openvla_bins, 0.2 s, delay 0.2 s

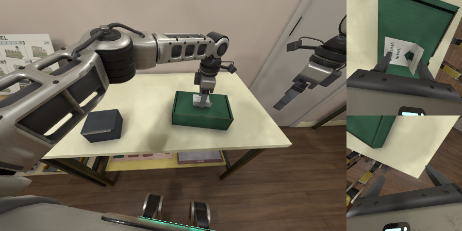R 376 -57 388, -9 65 75, 76 -44 47, 109. L 125 -73 505, 0 66 75, -13 74 -65, 66. Base. Head 8 49. Camera 436, 0 -66 -75

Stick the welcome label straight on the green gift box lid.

128 128 128 128 128 128 254 128 131 131 128 128 128 152 128 128 128 128 128
